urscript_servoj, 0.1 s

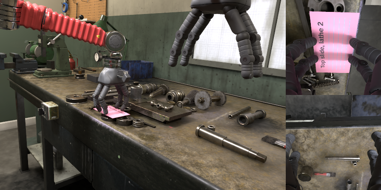R joints 115 22 -93 82 109 -98 -29, 539 -75 252, 0 0 -100, 0 100 0, 126, tips 18 -74 147, 18 74 147, -18 74 147, -18 -74 147. L joints 104 42 -115 69 -76 76 -157, 624 356 40, 0 0 -100, -100 0 0, 55, tips 18 35 147, 18 -36 147, -18 -37 147, -18 37 147. Torso joints 408. Camera 173 -294 287, 66 71 -24, 74 -67 6
servoj([2.0110, 0.3764, -1.6186, 1.4300, 1.8988, -1.7048, -0.5024]) # right
rq_move(0) # right
set_thumb([0.018, -0.074, 0.147]) # right
set_index([0.018, 0.074, 0.147]) # right
set_middle([-0.018, 0.074, 0.147]) # right
set_ring([-0.018, -0.074, 0.147]) # right
servoj([1.8133, 0.7264, -2.0051, 1.1962, -1.3261, 1.3255, -2.7317]) # left
rq_move(143) # left
set_thumb([0.018, 0.035, 0.147]) # left
set_index([0.018, -0.036, 0.147]) # left
set_middle([-0.018, -0.037, 0.147]) # left
set_ring([-0.018, 0.037, 0.147]) # left
set_torso([0.408])

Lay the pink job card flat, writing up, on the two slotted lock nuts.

servoj([1.8075, 0.7261, -2.0063, 1.1966, -1.3305, 1.3183, -2.7298]) # left
rq_move(172) # left
set_thumb([0.018, 0.030, 0.146]) # left
set_index([0.018, -0.029, 0.146]) # left
set_middle([-0.018, -0.029, 0.146]) # left
set_ring([-0.018, 0.029, 0.146]) # left
